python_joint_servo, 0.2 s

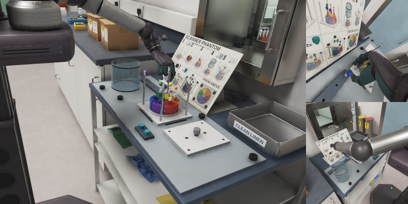R joints -64 95 -64 69 39 53 88, 590 180 885, 2 -6 -100, 39 -92 6, 31, tips 15 24 124, 23 70 125, 6 70 125, -10 40 66, -22 38 59. Torso joints 856. Base. Camera 48 -814 1317, 39 81 -44, 91 -41 6
arm.servo_j([-1.121, 1.660, -1.117, 1.201, 0.680, 0.919, 1.529])
arm.gripper.move(0.031)
arm.move_thumb(0.015, 0.024, 0.124)
arm.move_index(0.023, 0.070, 0.125)
arm.move_middle(0.006, 0.070, 0.125)
arm.move_ring(-0.010, 0.040, 0.066)
arm.move_little(-0.022, 0.038, 0.059)
torso.move(0.856)
base.move(0.000, 0.000, 0.000)

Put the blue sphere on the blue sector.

arm.servo_j([-1.119, 1.674, -1.114, 1.193, 0.687, 0.912, 1.537])
arm.move_little(-0.021, 0.038, 0.059)
